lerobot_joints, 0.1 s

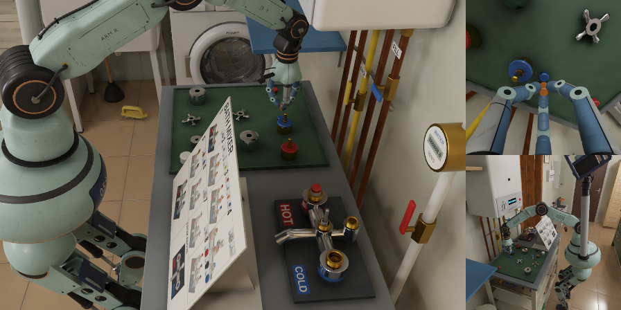R joints -24 52 66 -4 55 -63, 562 263 73, 0 -1 -100, 1 100 -1, 11, tips 0 -13 146, 12 7 146, -12 7 146. Torso joints 269. Base. Camera 349 -807 827, 4 75 -66, 100 -6 0
{"j1.pos": -24.3, "j2.pos": 51.9, "j3.pos": 65.7, "j4.pos": -4.4, "j5.pos": 55.3, "j6.pos": -63.0, "grip.pos": 8, "thumb_x.pos": 0.0, "thumb_y.pos": -12.8, "thumb_z.pos": 146.1, "index_x.pos": 12.3, "index_y.pos": 6.8, "index_z.pos": 146.4, "middle_x.pos": -12.2, "middle_y.pos": 7.1, "middle_z.pos": 146.2, "t1.pos": 269.2, "forward.pos": 0.0, "left.pos": 0.0, "turn_left.pos": 0.0}

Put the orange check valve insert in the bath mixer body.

{"j1.pos": -22.1, "j2.pos": 44.4, "j3.pos": 79.4, "j4.pos": -4.4, "j5.pos": 49.3, "j6.pos": -64.8, "grip.pos": 0, "thumb_x.pos": 0.0, "thumb_y.pos": -7.3, "thumb_z.pos": 143.3, "index_x.pos": 4.0, "index_y.pos": 2.4, "index_z.pos": 141.7, "middle_x.pos": -3.9, "middle_y.pos": 2.7, "middle_z.pos": 141.6, "t1.pos": 269.2, "forward.pos": 0.0, "left.pos": 0.1, "turn_left.pos": 0.0}
